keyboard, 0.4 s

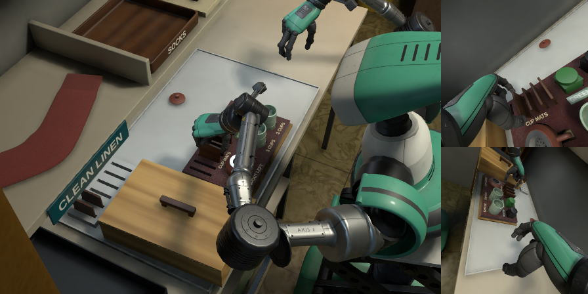R 226 908 1159, -1 100 0, -83 0 -55, 62, tips 15 8 124, 24 85 125, 6 85 125, -10 40 66, -22 39 59. L -25 972 850, -4 100 2, 90 5 -43, 38, tips 16 -10 125, 15 -81 125, 6 -45 62, -10 -43 56, -22 -42 51. Base. Camera 1866, 0 76 65, 100 0 0

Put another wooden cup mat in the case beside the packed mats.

L> a2 f11 w1 k1 l1 x15
